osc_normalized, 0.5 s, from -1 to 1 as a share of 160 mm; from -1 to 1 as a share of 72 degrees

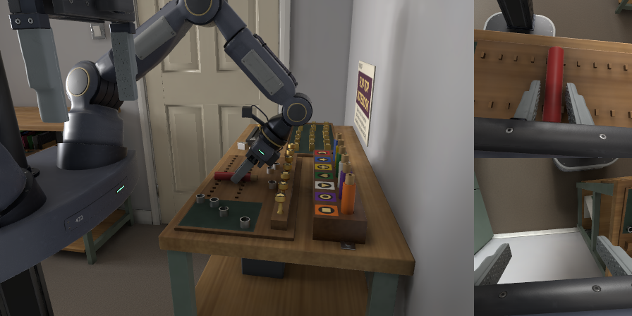R 377 -252 1091, 0 0 -100, 0 100 0, 110. L 411 223 824, -65 0 -76, 0 100 0, 32. Base. Camera 589 -552 1136, -21 92 -32, 98 21 -3

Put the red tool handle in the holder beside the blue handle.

[0.000, 0.000, 0.000, 0.000, 0.000, 0.000, -1.00, 0.007, 0.008, 0.049, -0.003, -0.006, -0.003, 0.81, 0.000, 0.000, 0.000]
